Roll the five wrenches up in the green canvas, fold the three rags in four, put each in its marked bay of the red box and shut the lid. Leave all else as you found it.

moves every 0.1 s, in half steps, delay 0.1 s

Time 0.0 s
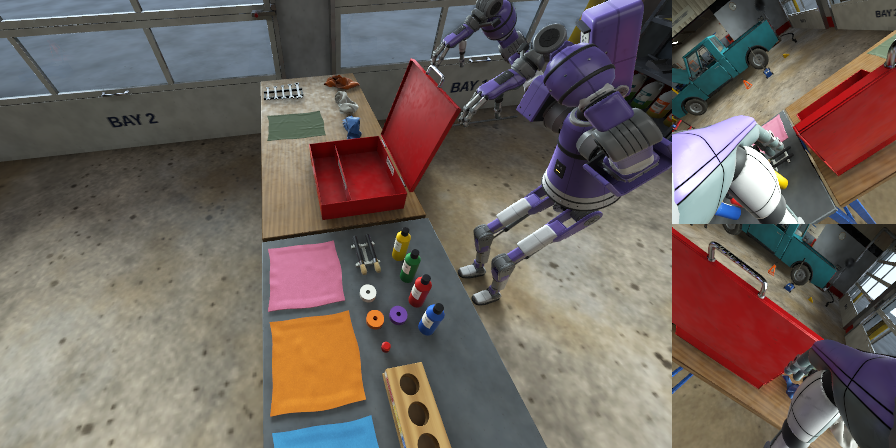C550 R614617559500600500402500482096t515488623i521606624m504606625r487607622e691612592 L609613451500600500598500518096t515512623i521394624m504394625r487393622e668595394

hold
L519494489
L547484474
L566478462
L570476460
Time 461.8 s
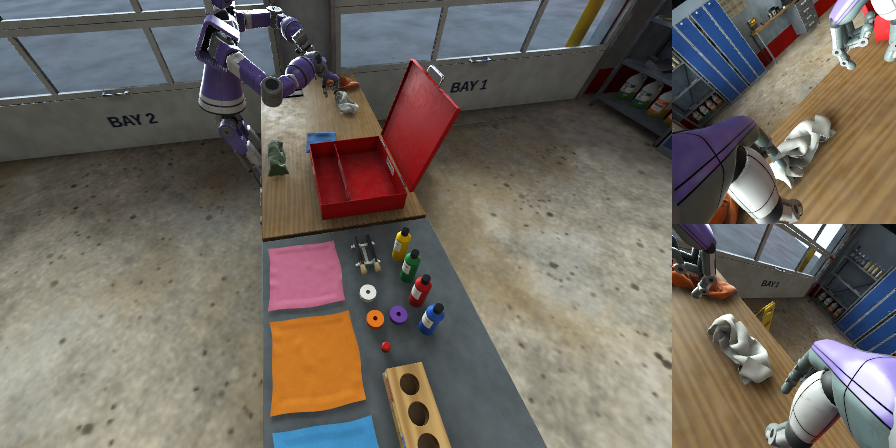C550 R491677632500600500585500553025t515519624i515575626m506544574r490540566e428640557 L475678687500600500401500513024t515481624i515426625m506456574r490460566e408619752

R500494519500534500500 L516492537500472500500i500499500
R500496519500534500500t500498500i500501500 L516492537502472499500i500499500
R501496518500534500500 L516490537502474499500e501490502
R500496516500532500500 L514492536500474500500
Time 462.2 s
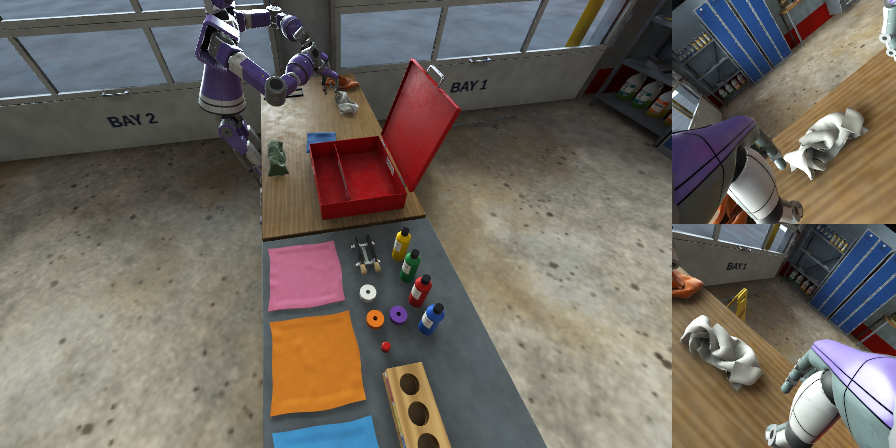C550 R491676636500600500596500529027t515518624i515576626m506544574r490540566e431642562 L478676695500600500400500492027t515482624i515424625m506456574r490460566e407619753

R499498510500520500500 L509496523500484500500
hold
hold
hold
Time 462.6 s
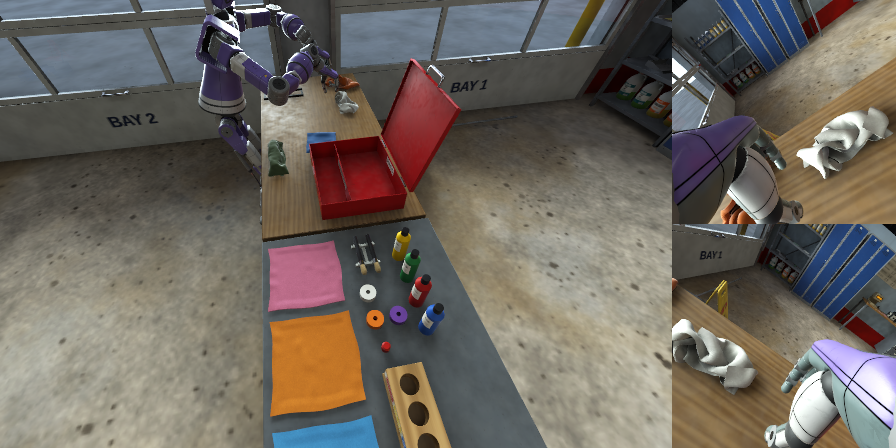C550 R491675638500600501598500517028t515517624i515576626m506544574r490540566e433644567 L480675700501600500402500482027t515482624i515424625m506456574r490460566e407617754

hold
R501500497498496501500 L505506490503514498500t500499500i500501500
R500502493498492501500 L514512480505528492500i499500500
R499504491500490500500 L514514477505532490500t500495500i500505500m500500499r500500499
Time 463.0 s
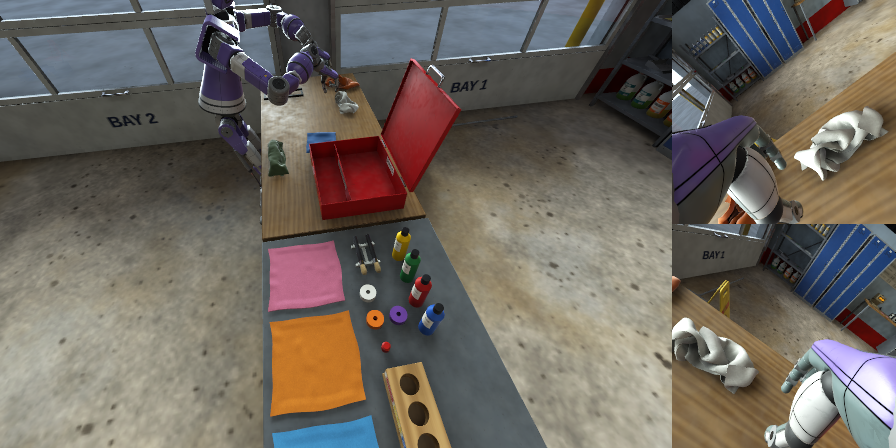C550 R491675637500600500598500520028t515517624i515576626m506544574r490540566e433643567 L481676698502600501401502490026t515482624i515425625m506456574r490460566e407618753

R499502491500492500500 L514514477506532491500t500498500i500502500m499500500r501500500
R500502493500492500500 L514514477506532491500t501495499i501506499m500500499
R500502493500490500500 L514514477504534491500t500501500i500501500m500500501
R500504493500490500500 L515514479504534491500t500497500i500504500m500500499r499500499e502500496
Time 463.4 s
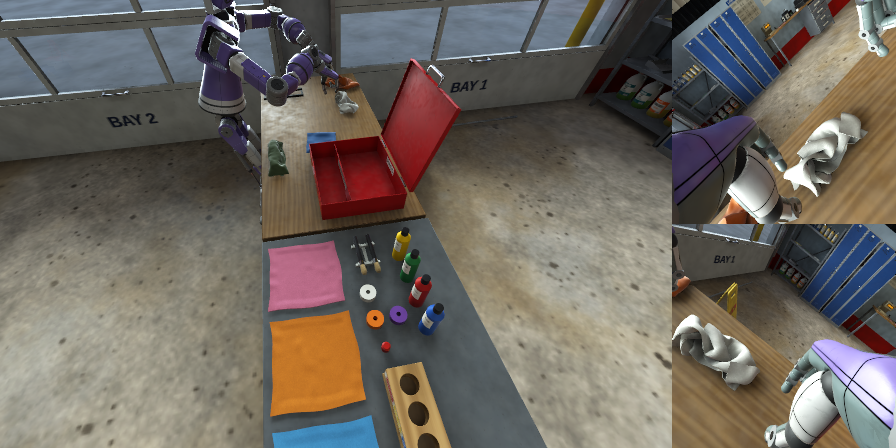C550 R491676636500600500597500526028t515517624i515576626m506544574r490540566e432643564 L484679693509599505401509515020t515478624i516429625m506456574r491460566e408620752

R499504491500492500500 L515514479505532490500t500500501i500500501m500500501r499500500
R499502491500492500500 L515514479505532490500t500496500i500504500m500500499
R500502493500492500500 L513516478506532491500t500499500i499500500m500500501
R500502493500492500500 L513512478505532490500t499500500
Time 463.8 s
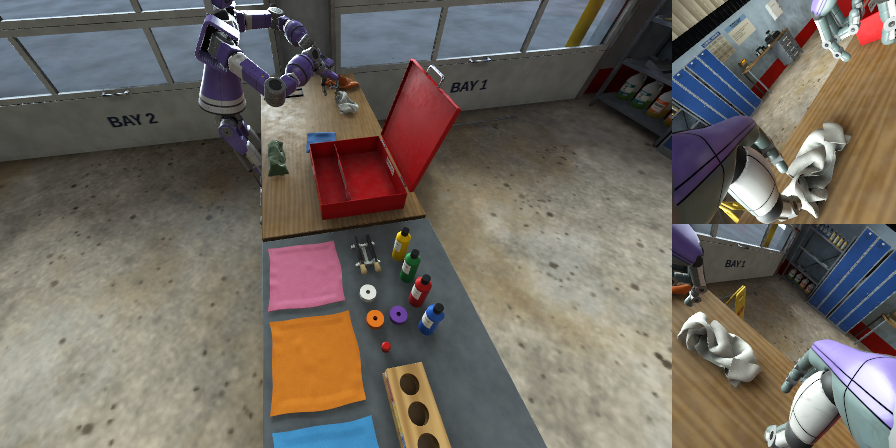C550 R491676634500600500595500533028t515517624i515576626m506544574r490540566e431642562 L488682689518598506409514539017t515476624i515431626m506457574r490460566e409620751

R502504492500492500500 L515512479504532491500t499500500i500499500
R502502492500490500500 L514514480505532492500i500501500
R500502493500490500500 L515514479506532491500
R499502491500492500500 L514516477505532490500t501496499i501505499m500500499r500500499e519484481
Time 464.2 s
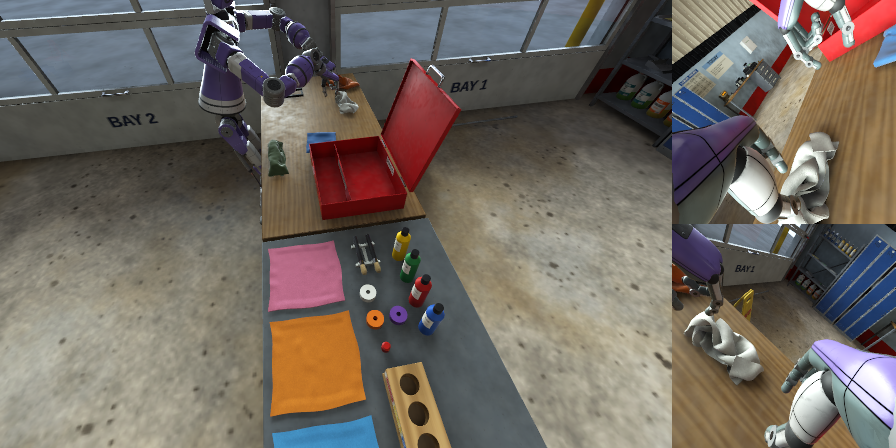C550 R491677632500600499592500539028t515517624i515576626m506544574r490540566e430642560 L491685684526597505423517561017t514476624i515430626m506457574r490460566e411620749

R499502491500492500500 L514514477504534491500t501498500i500502500m500499500r501500500e522476478
R499502491500492500500 L514514480505534492500t501497499i500504499m500500499e525470471
R500502493500492500500 L514514480505532492500t501492498i501509498m500500498r500499498e531460463
R500506493501492502500 L515520479502526492500t500499500i500501500m500500501r499500500e537452450
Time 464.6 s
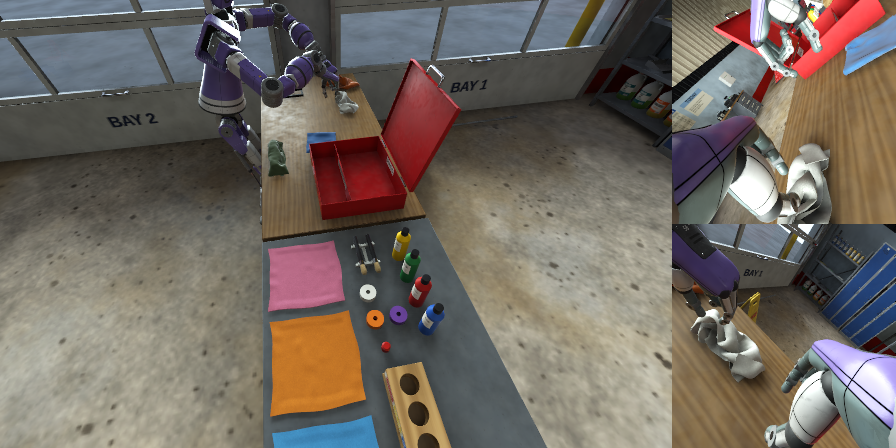C550 R491677630500600499589500545028t515517624i515576626m506544574r490540566e428641557 L495688679533595501442519579012t515473624i516434625m506456574r491460566e416615744

R501506490500492500500 L517524478499520491500t500496499i500504499m500500499r500500499e545440424
R503502489500492500500 L522520482497518488500t499505501i499494501m500500502r500500502e543446413
R503504489500490500500 L523522484497520488500t499504501m500500501r500500501e530486430
R501506490500490500500 L522528482498522489500e520526455
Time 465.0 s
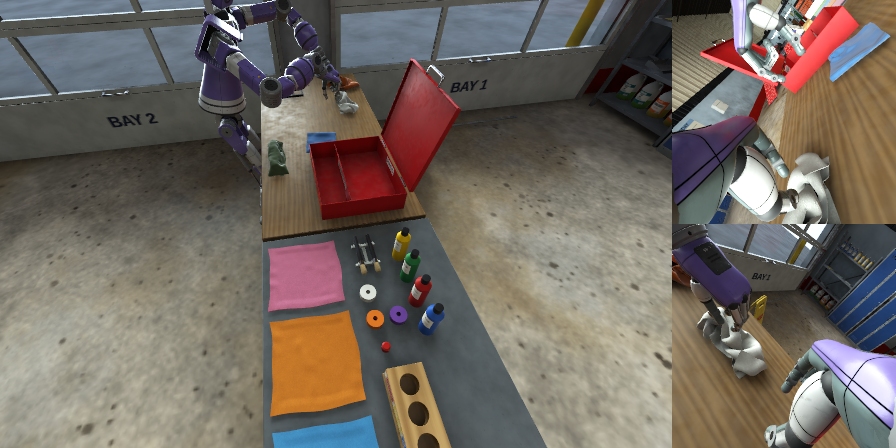C550 R491678628500600499586500551028t515517624i515576626m506544574r490540566e427640556 L500693674540591494458524587010t515471623i516436625m506457574r490460566e425604728

R503504489500490500500 L521528480498524489500e514544468
R503506489500490500500 L520532479498524489500e510554470
R503506489500490500500 L522532478497524488500e508560467
R502504492 L516522484498518492500e503548475
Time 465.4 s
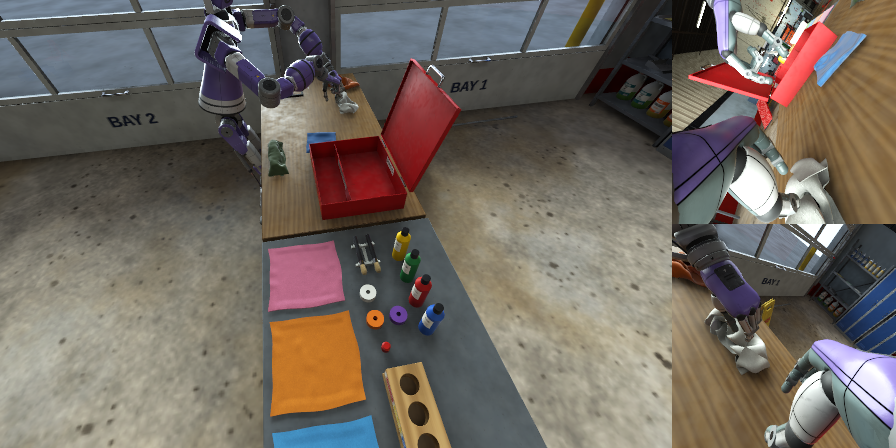C550 R492680626500600499582500557028t515517624i515576626m506544574r490540566e426640554 L505699669546588485477528593014t515474624i515433625m506456574r490460566e429612720

R500502496500498500500 L506512491e500526488
Le499506498
L500500500499500498500
hold
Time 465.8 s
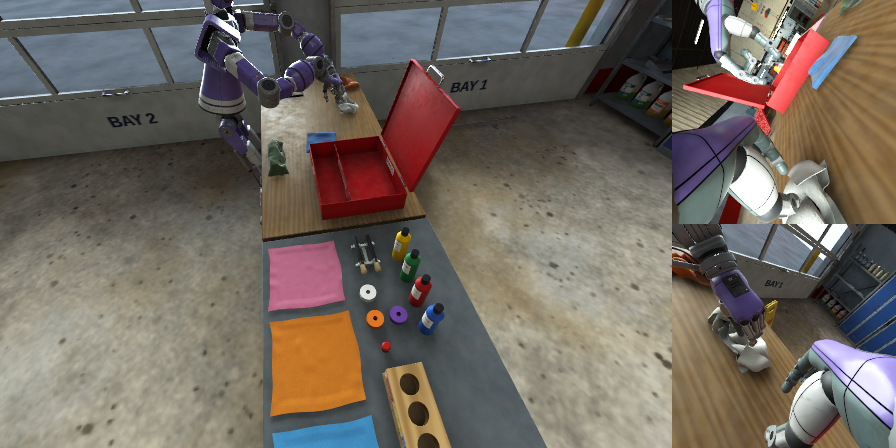C550 R492680625500600499581500559028t515517624i515576626m506544574r490540566e426639553 L506701667547586482483529594014t515474624i515433625m506456574r490460566e429618716

hold
L499506498
R500500500 L501510497
L501512495
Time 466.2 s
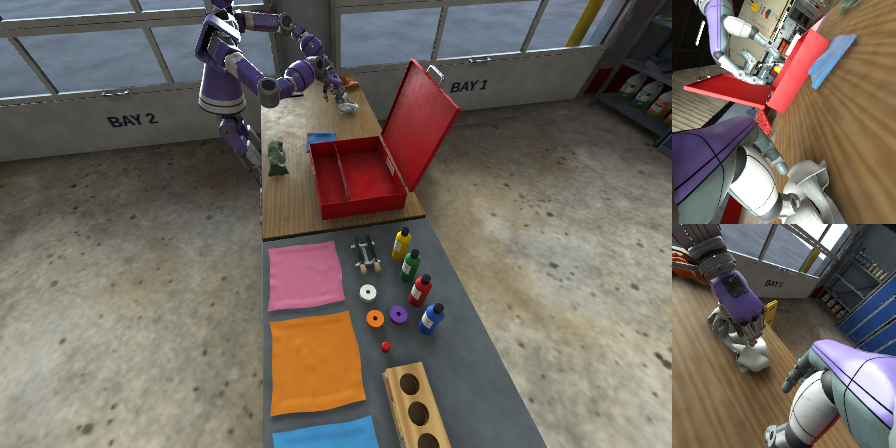C550 R492680625500600499581500559028t515517624i515576626m506544574r490540566e426639553 L506702667547586481483530594014t515474624i515433625m506456574r490460566e429619716

L504510495e500514500
L503510493e498516501
L502510496e497516499
L504508495e496514498
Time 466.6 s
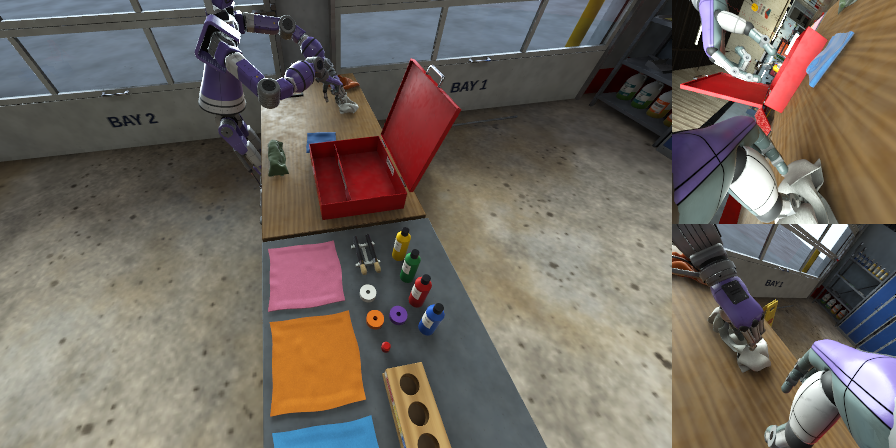C550 R492680625500600499581500559028t515517624i515576626m506544574r490540566e426640553 L507705666547586481483530594014t515474624i515433625m506456574r490460566e429622716

L501512495e498516497
L501508490e499512494
L503502486e499508494
L502502485e499508494
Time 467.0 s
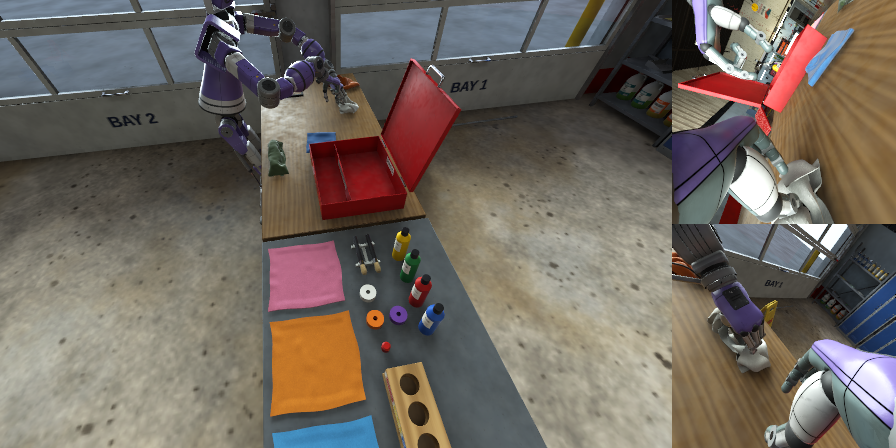C550 R492680625500600499581500559028t515517624i515576626m506544574r490540566e426639553 L507706664547586481483530594014t515474624i515433625m506456574r490460566e429625715

R500502500 L502504485
L503502486
L502504487
L502500492
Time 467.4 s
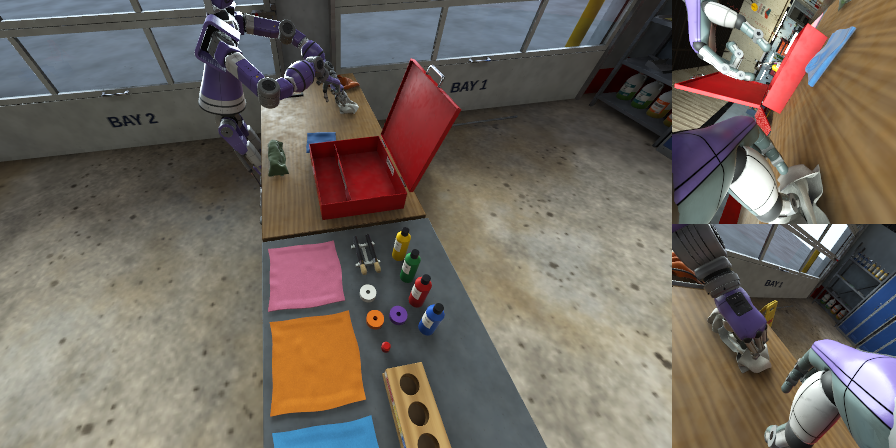C550 R492680625500600499581500559028t515517624i515576626m506544574r490540566e426639553 L508707661547586481483530594014t515474624i515433625m506456574r490460566e429627713

hold
L500500500
hold
Lt500499500i499501500
L499498498t500496499i500503499m500500499
L496496498t500498500i500501500m499500500e496502512
L496494498499500498500t500498500i500502500m499500500
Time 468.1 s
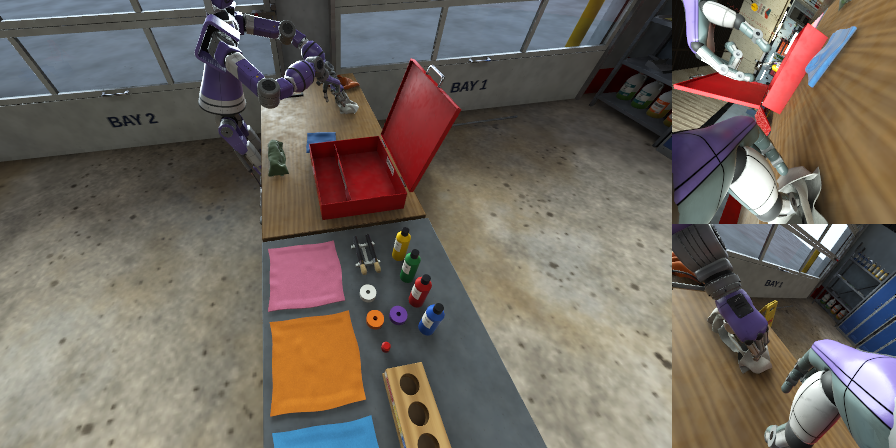C550 R492680625500600499581500559028t515517624i515576626m506544574r490540566e426639553 L508707660547586481483530594011t515472624i515434625m506456574r490460566e429627712

Lt501492498i501508498m500500498r500500498
L499500498t500500501i500500501m501500500r500500501
Lt500497500i500502500r501500500
Lt501493498i501506498m500500498r500500498
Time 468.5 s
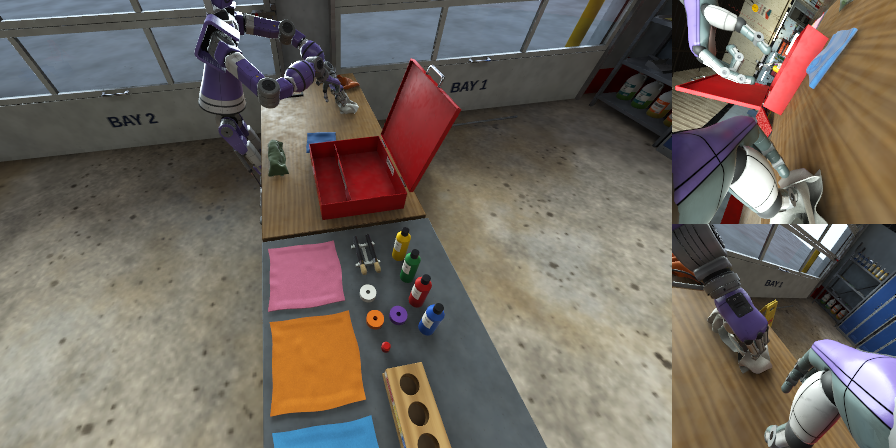C550 R492680625500600499581500559028t515517624i515576626m506544574r490540566e426639553 L508706660548586481483530594007t515469624i516437625m507457573r490460566e428628714

Lt500499500i500501500m499500501r499500500
L498500501t500497499i500503499m499500500r499500500e498504508
Lt499504502i499496502m500500502r500500502e496506509
Lt500501500i500499500
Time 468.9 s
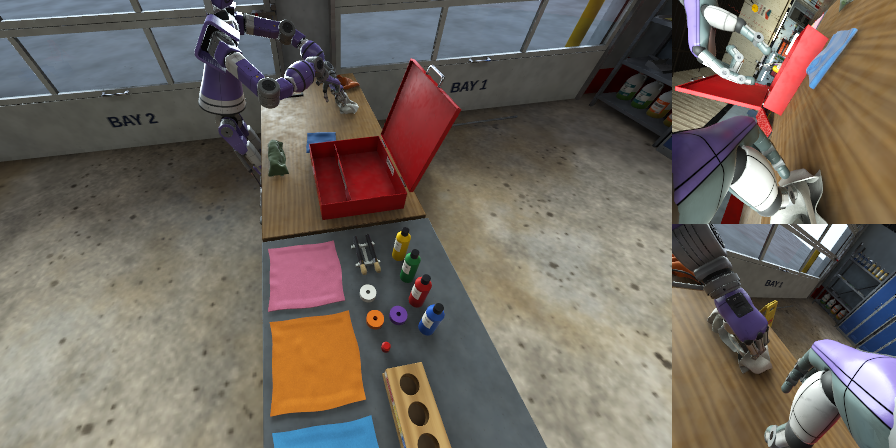C550 R492680625500600499581500559028t515517624i515576626m506544574r490540566e426639553 L507706660548586481483530594001t515465623i516440624m506457573r489460565e428628714

Lt501493498i501507498m500500498r500500498
Lt500499500i500501500m500499500r501500500
Lt500494499i500505499m500500499r500500499
Lt501489497i502510497m500500497r500500497
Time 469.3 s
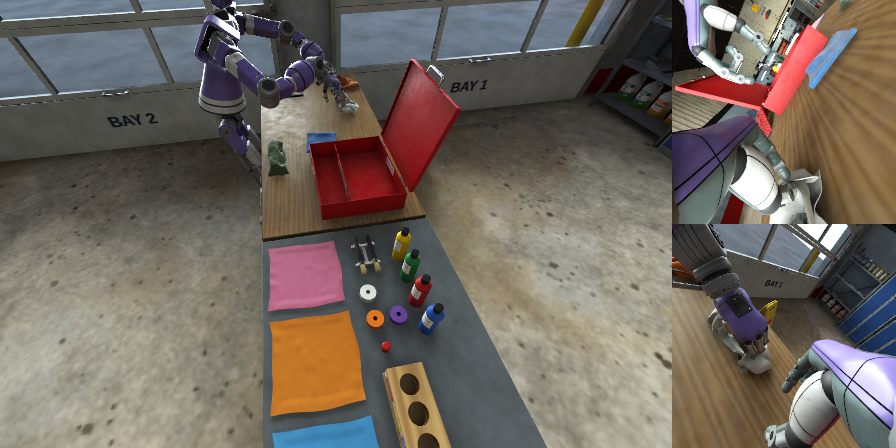C550 R492680625500600499581500559028t515517624i515576626m506544574r490540566e426639553 L507706660548586481483530594000t516463623i516442624m506456573r490460565e428629715

Lt500502501i500498501m500500501r500500501
Lt500499500i500502500m500500501r500500501
L499500498t500491497i501510497m500500498r500499498
L497500499t501485494i502516494r500500497
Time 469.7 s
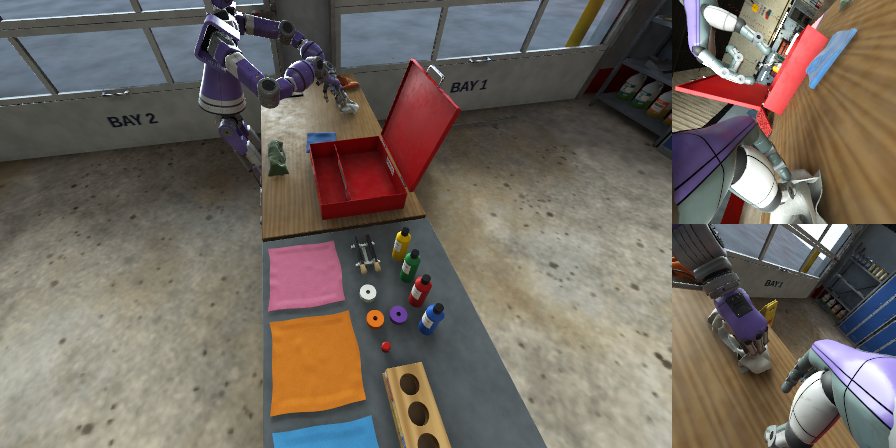C550 R492680625500600499581500559028t515517624i515576626m506544574r490540566e426639553 L507706660548586481483530594000t516461623i517445624m506456573r490460565e428628715

Lt501485494m500500497r500500497e496506509
Li503514494m500500497r500500497
Lm500500497
Li503515494m500500497r500499497
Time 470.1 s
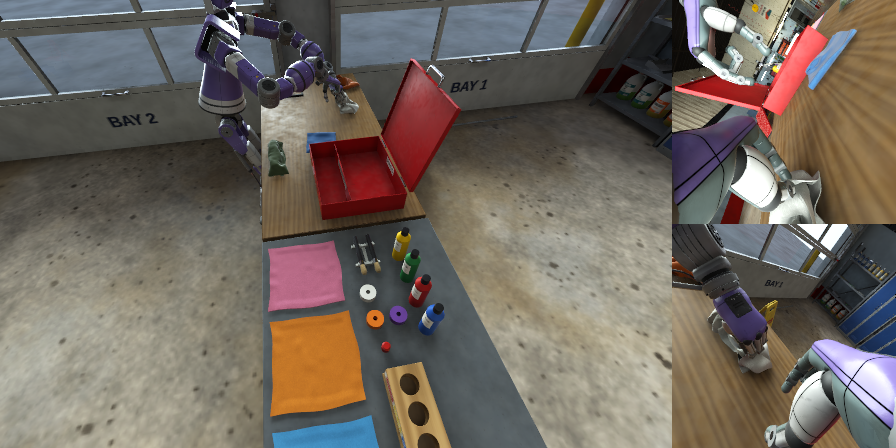C550 R492680625500600499581500559028t515517624i515576626m506544574r490540566e426639553 L507706660548586481483530594000t516460623i517446624m506456568r490459560e427629716

Lt501484494m500500497r500499497
Lm500500497
L498502501i501515493r500499498
Lm500499498
L500500500i501516493r500499499
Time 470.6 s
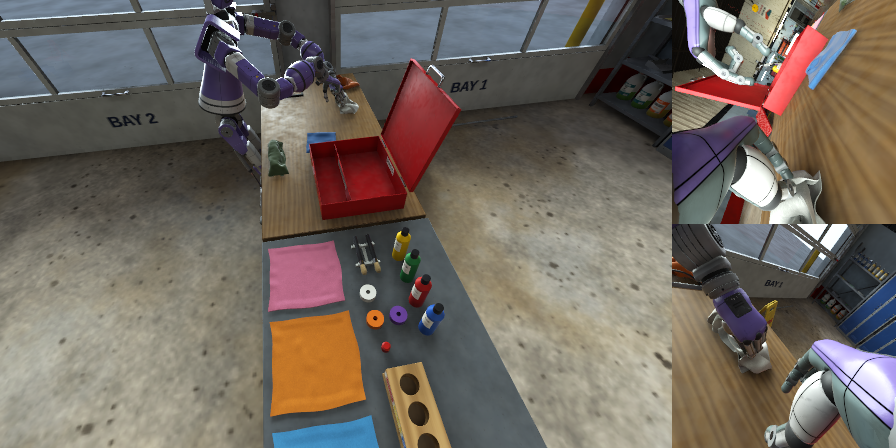C550 R492680625500600499581500559028t515517624i515576626m506544574r490540566e426639553 L507706660548586481483530594000t517460623i519446624m506456564r490458557e427629716

hold
hold
hold
hold
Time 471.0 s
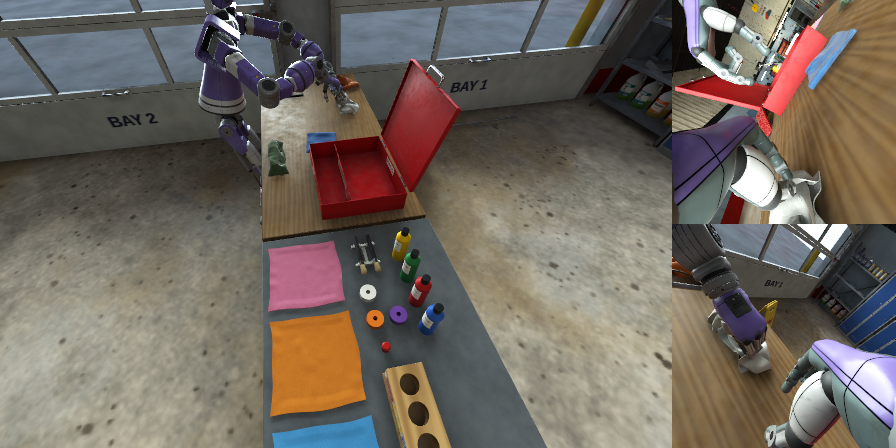C550 R492680625500600499581500559028t515517624i515576626m506544574r490540566e426639553 L507706660548586481483530594000t517460623i518446624m506455563r490457556e427629716

Lt500483494
hold
hold
Lt501483493
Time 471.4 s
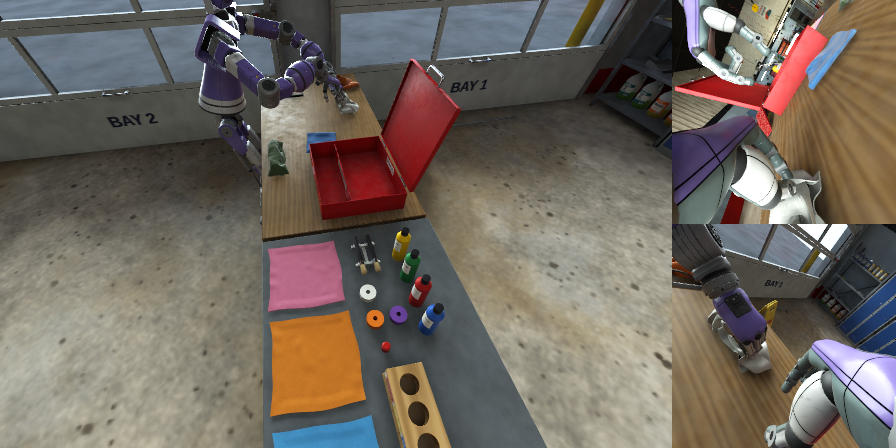C550 R492680625500600499581500559028t515517624i515576626m506544574r490540566e426639553 L507706660548586481483530594000t517460624i518445625m506455563r490457556e427629716

L498498497i502517493
L494494494
L491490494i499517492
L491488494i495514493
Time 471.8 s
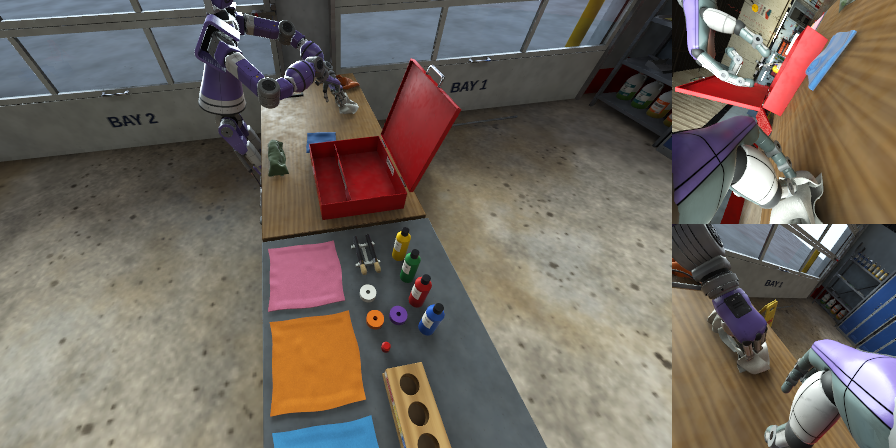C550 R492680625500600499581500559028t515517624i515576626m506544574r490540566e426639553 L506706659548586481483530594000t515457623i524448624m506455563r490457556e427629717

L492488491t504488495
L491490489
L491488494501500497500i503515493
L492480495501502495500
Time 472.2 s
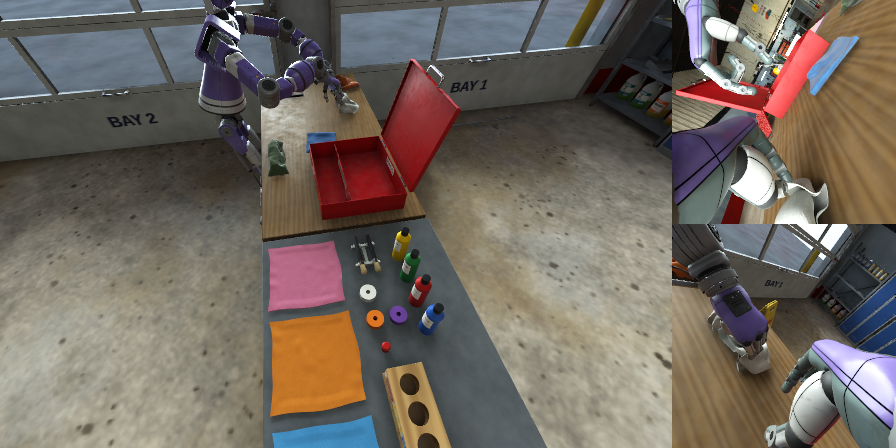C550 R492680625500600499581500559028t515517624i515576626m506544574r490540566e426639553 L504703657548586481483530594000t508454621i517448624m506455563r490457556e427626719

L492476495500504493500
L491474494502504492500
L491476496502504492500
L492474495500504493500
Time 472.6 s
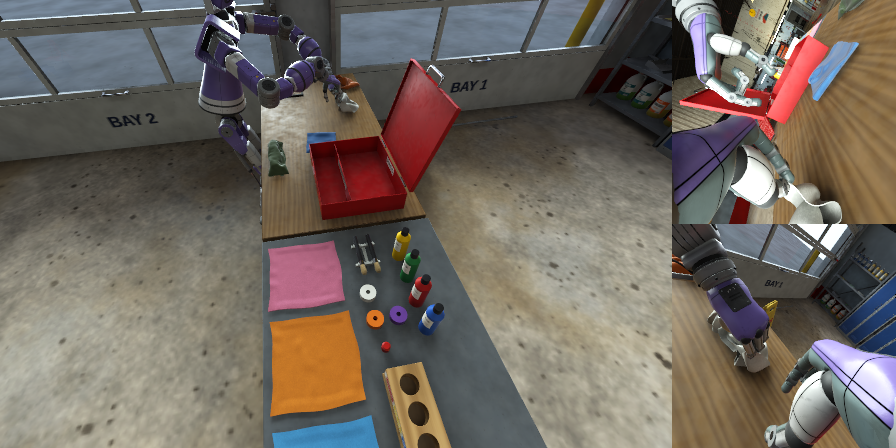C550 R492680625500600499581500559028t515517624i515576626m506544574r490540566e426639553 L503698656552583481487530595000t510454621i520449624m506455563r490457556e426624723

L495480496501504495500
L498490497501502497500
hold
hold
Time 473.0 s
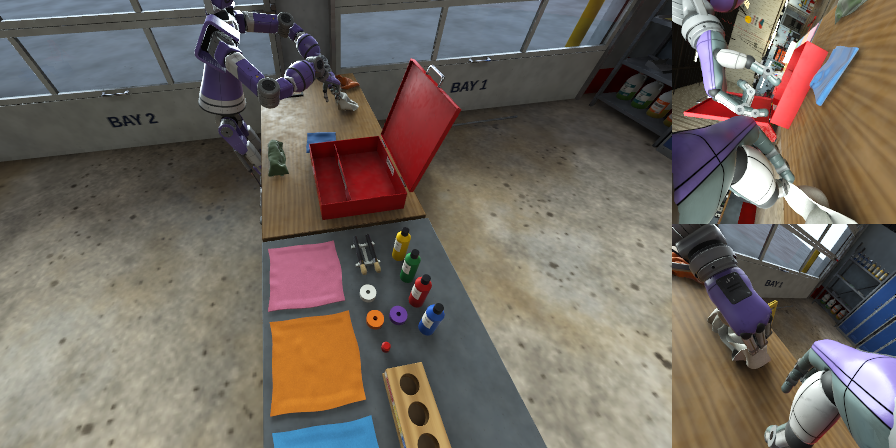C550 R492680625500600499581500559028t515517624i515576626m506544574r490540566e426639553 L502694655555581481490529595000t510454621i520449624m506455563r490457556e426622726

hold
hold
R493496492510496508500t501501500i500499500 L489476509504498502500
R487494487518494515500t501502500i500498500 L479452515507496503500
R484490484521496515500t500505500i500495499m500500499 L476438519507496503500
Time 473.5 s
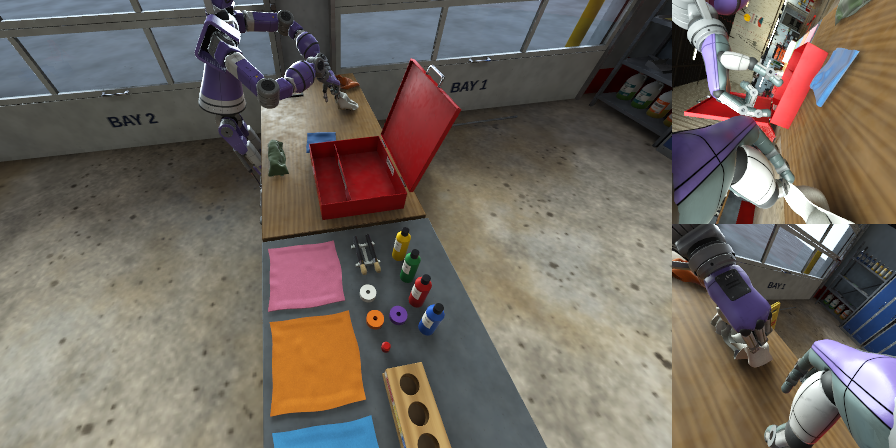C550 R491679624496600504580501560027t515518624i515576626m506544574r490540566e425639552 L500690657554582483489528595000t510454621i520449624m506455563r490457556e425620727

R482494485521496515500t500501500i500498500m501500500 L475446517508498505500
R484492484522496517500t500502500i500497500m501500500 L477440516508498505500
R485492483522496517500t500507499i500493499m500500498r500500498 L477444516508496505500
R484492484522494517500t500501500i500498500m499500500r500500501 L475444517508496505500
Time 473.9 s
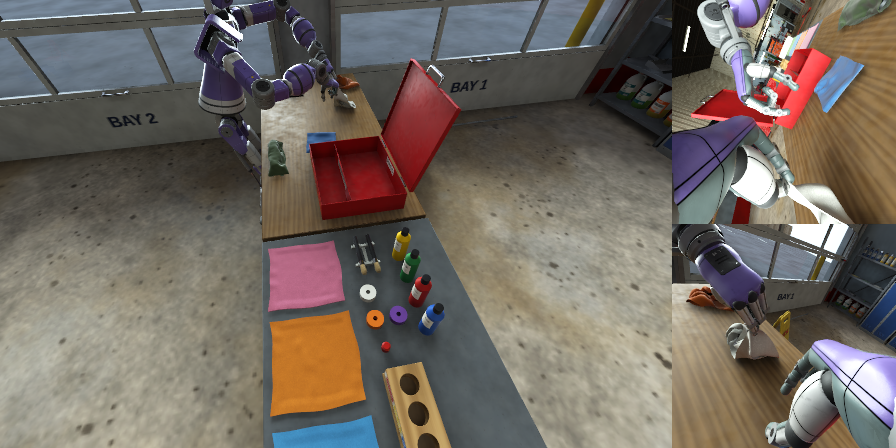C550 R487677622483597519578501563022t515521624i515572625m507544574r490540566e421638548 L495678660552584488486522596000t510454621i520449624m506455563r490457556e423604732

R484492484521494515500t500506499i500494499m499500499r500500499 L475444517508498505500
R484494484519496516500t500498501i500503501m500500501r500500501 L477442516508498505500
R485494486519496516500i500502501m500500501 L477444516508496505500
R487494489519496516500t500498501 L477444512508498505500
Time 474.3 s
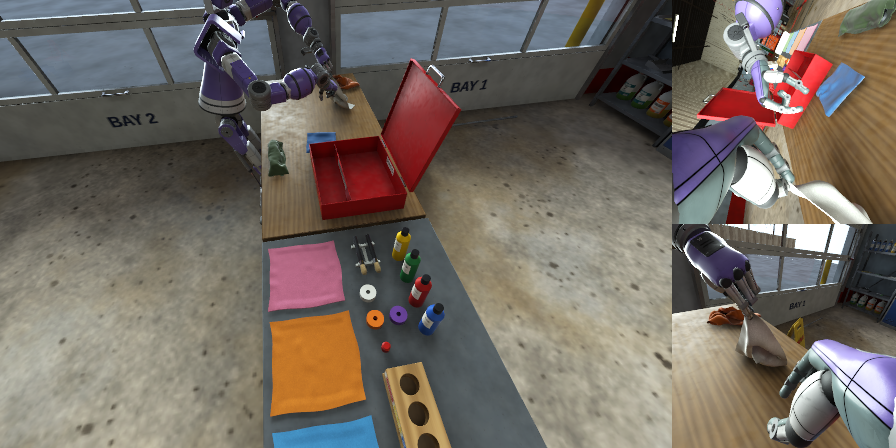C550 R483676619471590533575500566017t515524624i516569625m506543573r490540565e418638545 L489665664550586494483516597000t510454621i520449624m506455563r490457556e419587733

R488498496516496516500 L474446504507500503500
R488498500516496516500 L472446500507500503500
R487498501516496516500t500501500e501504502 L473448502508500505500
R486498499515496514500 L473446502508500505500
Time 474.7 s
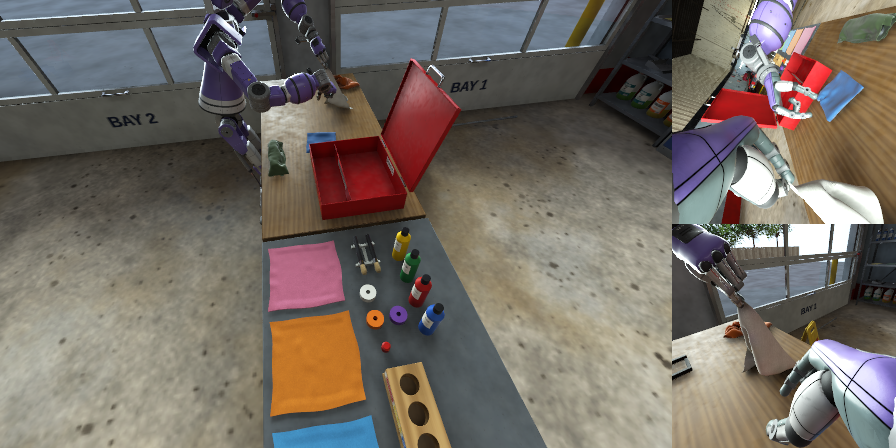C550 R479674618459580543573500568019t515523625i516571626m506543574r490540566e417640545 L483653666548588499482511598000t510454621i520449624m506455563r490457556e413571730

R487500498515496514500t500501500i500499500 L473448502505500504500e464444479
R487500501516494516500 L473448502505500504500e463454489
R487498501516496516500t500501500i500498500 L474448504508500505500e463458489
R486498499514496515500 L475446501508500505500e461458489
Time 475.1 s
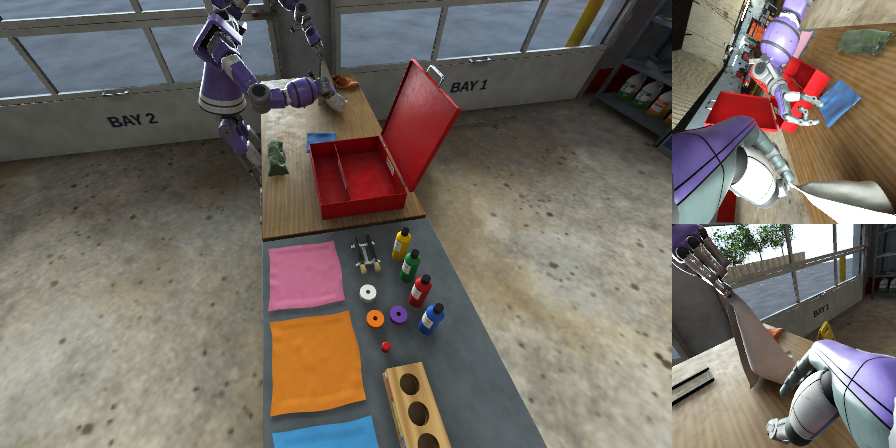C550 R476674618450571550571500570018t515524625i516570626m506543574r490540566e417641546 L478643666546589502482507598000t510454621i520449624m506455563r490457556e405559725

R486500499514496515500t500501500 L474448499505500504500e460462492
R487500501516496516500 L472448500507500503500e458464493
R487500501516496516500i499499500 L473448502507502503500
R485498502516496516500 L474448499504506502500
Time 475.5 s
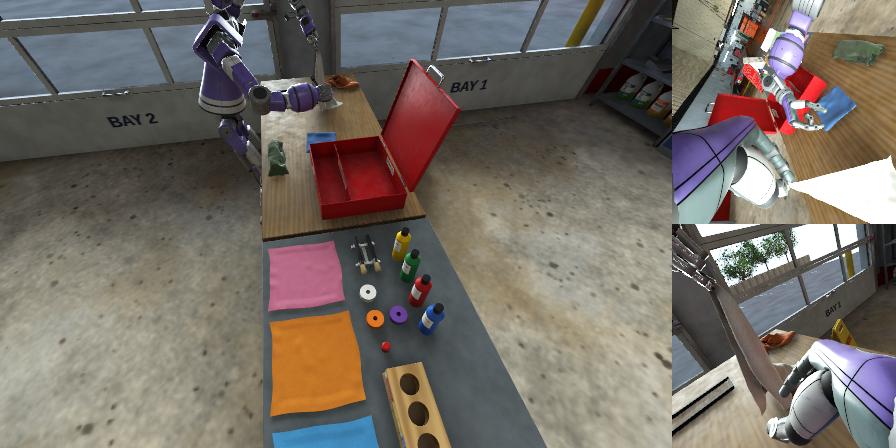C550 R473673618441558556569500572016t515525625i516569626m506543574r490540566e417644547 L472632667544590507482502598000t510454621i520449624m506455563r490457556e397550723

R484498505515496517500t500501500i500498500 L473452498501510502500e469490519
R484498508515496517500i500499499 L472452496498512501500e475500532
R483498510516496518500t500502500i500498499 L473452498498514501500e475500529
R484498508516496518500 L473452498500514500500e478500525
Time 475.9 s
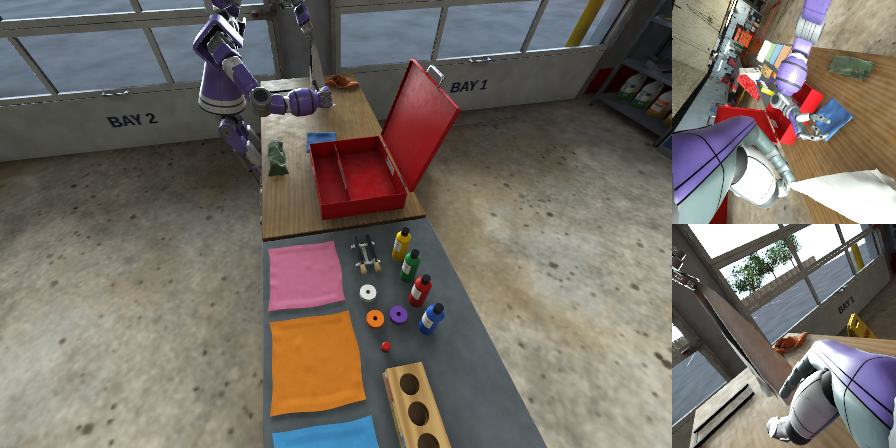C550 R469672620432541561566500575015t515526625i515567625m506543574r490540566e417647549 L465619666543590504490500599000t510454621i520449624m506455563r490457556e389547726

R483500506516496518500 L474454495500512500500e482504527
R484498508516498518500 L474452495500512500500e483506526
R484500508515498517500 L475456497501512502500e487508524
R490500506509498511500 L485474498501508502500
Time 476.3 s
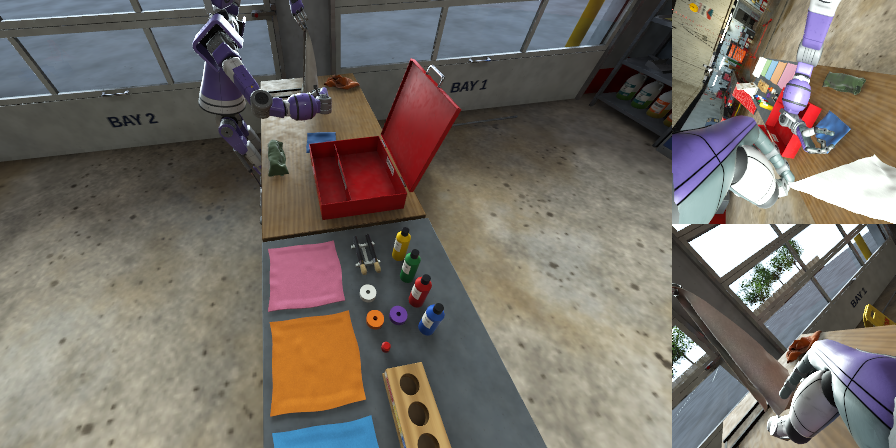C550 R464671621426524563565500576013t516527625i515567625m506544574r490540566e416651551 L459609665544590500500500600000t510454621i520449624m506455563r490457556e384547732

L496490500
L500498500
hold
hold
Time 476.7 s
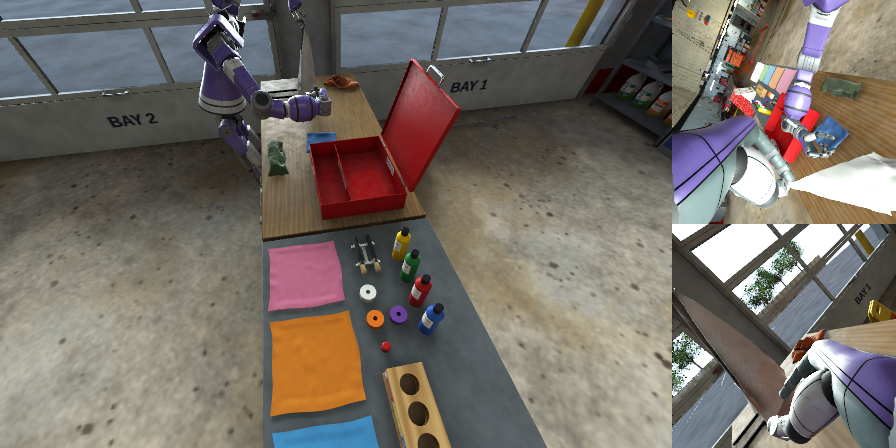C550 R464671622425519563564500577013t516527625i515567625m506544574r490540566e415652552 L458606665543590499502500600000t510454621i520449624m506455563r490457556e383548734

hold
R493502511499512498500
R486504523499524498500
R482504527502528499500
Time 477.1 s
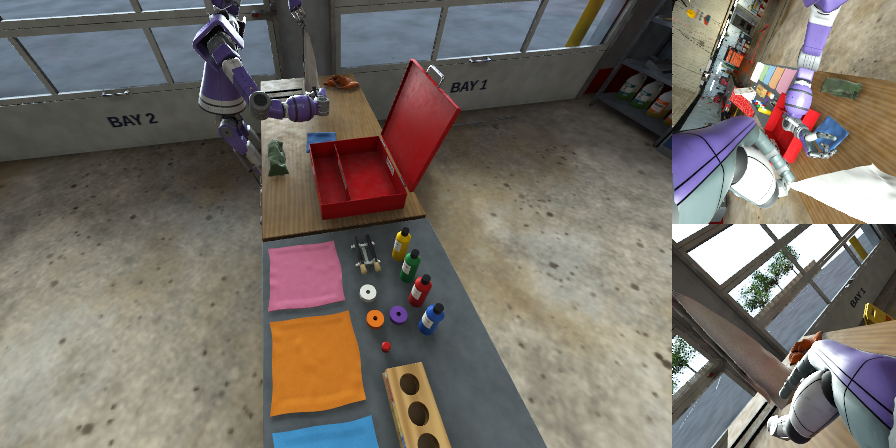C550 R463671624429520567569500573013t516527625i515567625m506544574r490540566e414652550 L458606665543590499502500600000t510454621i520449624m506455563r490457556e383548734

R483502529502528499500
R483504529500528500500
R482504527500528500500
R481504530501528502500
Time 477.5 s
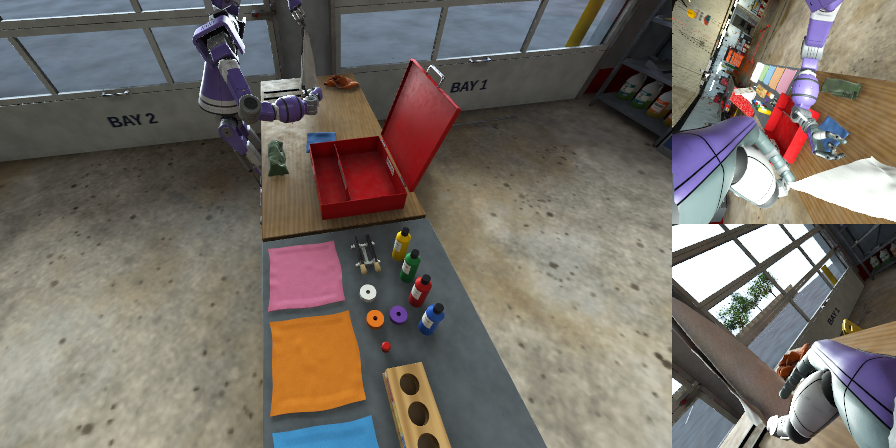C550 R459672631445521581582500557013t516527625i515567625m506544574r490540566e404652544 L458606665543590499502500600000t510454621i520449624m506455563r490457556e383548734

R483504529500528500500
R483506529500528500500
R483504526500526500500e474494488
R486504527502516499500e488498496
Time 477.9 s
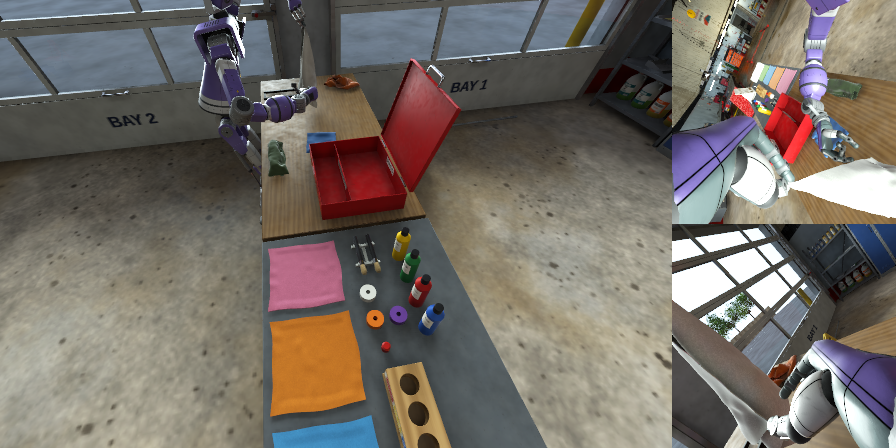C550 R456673638463520591592500538013t516527625i515567625m506544574r490540566e395652539 L458606665543590499502500600000t510454621i520449624m506455563r490457556e383548734

R489504525e499506503
R491506524
R493504523
R493504523
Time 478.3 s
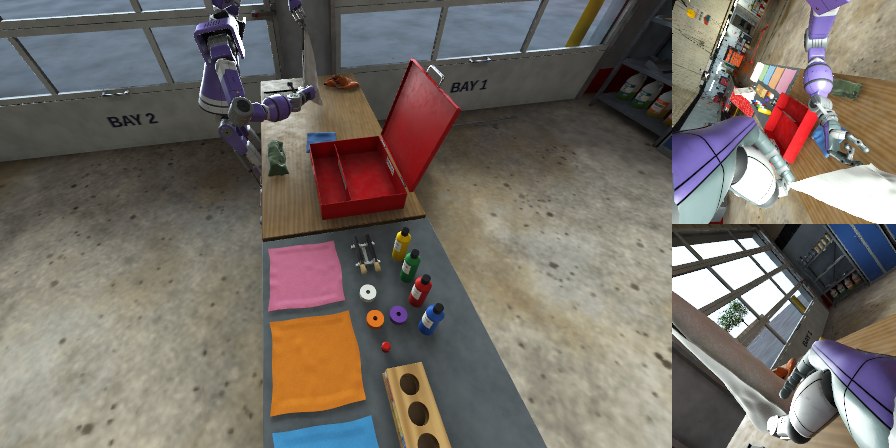C550 R454674643467520592594499534013t516527625i515567625m506544574r490540566e394653539 L458606665543590499502500600000t510454621i520449624m506455563r490457556e383548734

R491506524
R491506524
R493504523
hold
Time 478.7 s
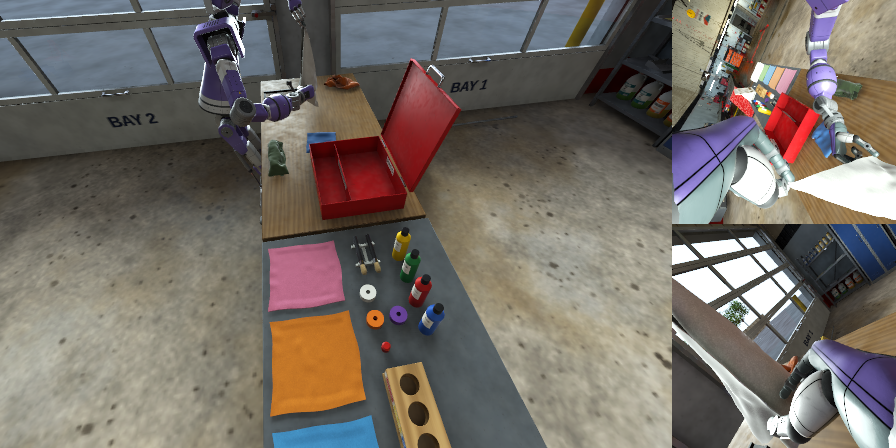C550 R452675648467520592594499534013t516527625i515567625m506544574r490540566e396654541 L458606665543590499502500600000t510454621i520449624m506455563r490457556e383548734

R499502503
hold
hold
R500500500
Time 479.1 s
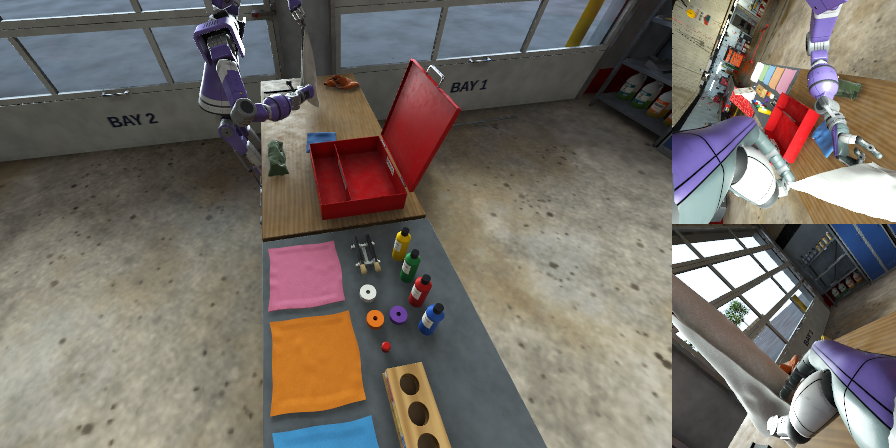C550 R452675649467520592594499534013t516527625i515567625m506544574r490540566e396655542 L458606665543590499502500600000t510454621i520449624m506455563r490457556e383548734

hold
hold
hold
hold
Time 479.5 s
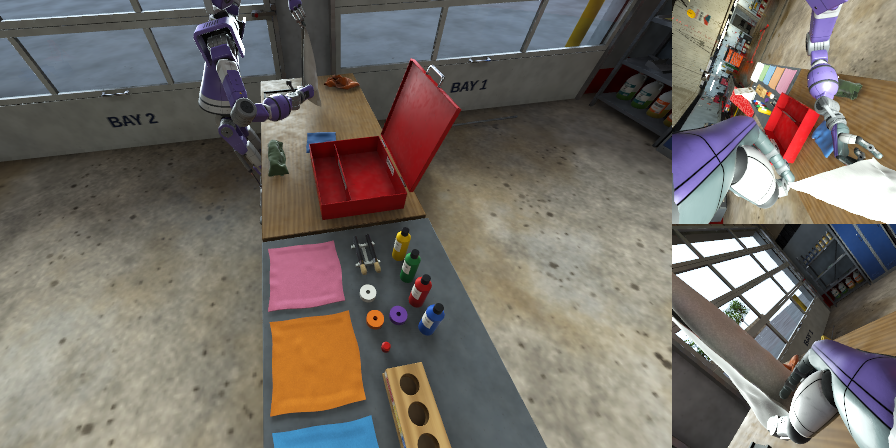C550 R452675649467520592594499534013t516527625i515567625m506544574r490540566e396655542 L458606665543590499502500600000t510454621i520449624m506455563r490457556e383548734

hold
hold
hold
hold
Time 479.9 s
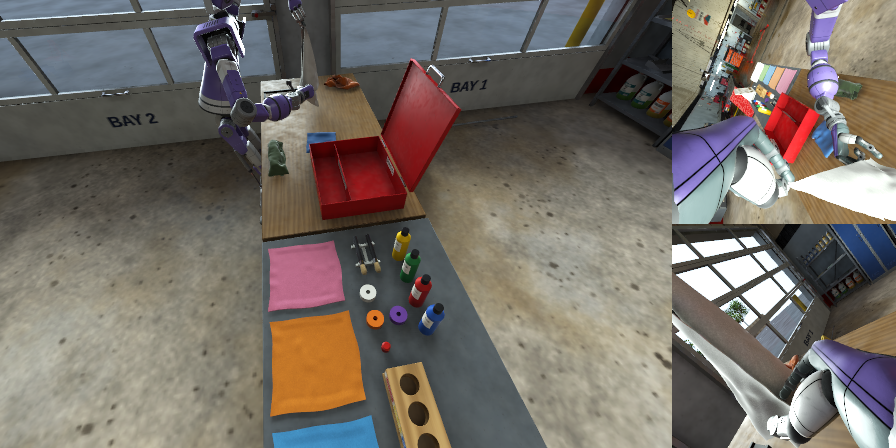C550 R452675649467520592594499534013t516527625i515567625m506544574r490540566e396655542 L458606665543590499502500600000t510454621i520449624m506455563r490457556e383548734

hold
hold
hold
hold
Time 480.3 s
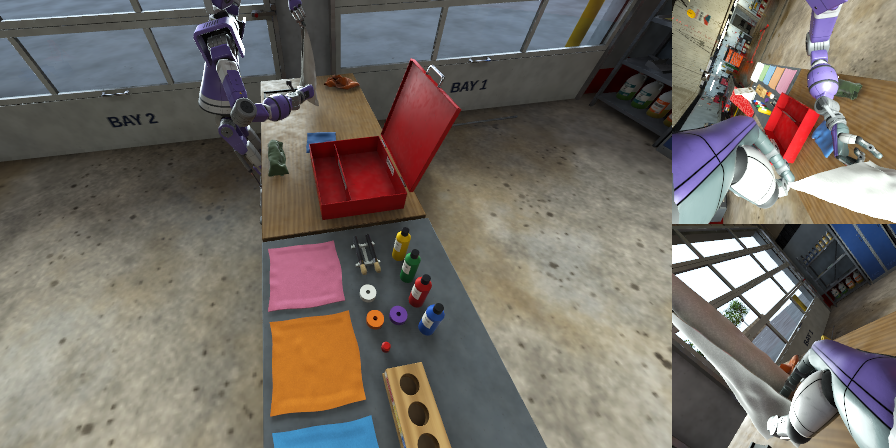C550 R452675649467520592594499534013t516527625i515567625m506544574r490540566e396655542 L458606665543590499502500600000t510454621i520449624m506455563r490457556e383548734

hold
hold
hold
hold
